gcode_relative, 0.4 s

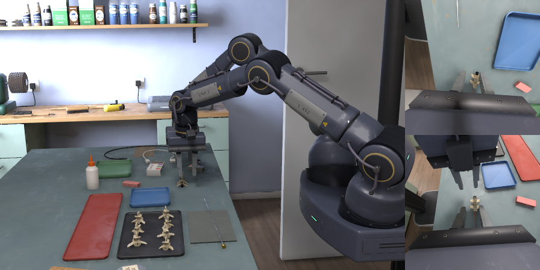R 507 -288 68, 0 71 -70, 100 0 0, 30. L 499 -200 57, 0 -6 -100, 100 4 0, 32. Base. Camera 535 1173 499, -6 -97 -23, -100 7 -2

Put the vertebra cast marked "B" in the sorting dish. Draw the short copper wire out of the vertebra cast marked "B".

T1 G91 G1 X3.9 Y0.6 Z0.4 A0.0 B0.0 C-1.7 S30.0
T2 G91 G1 X14.5 Y1.3 Z-1.2 A0.1 B0.2 C-3.5 S32.3
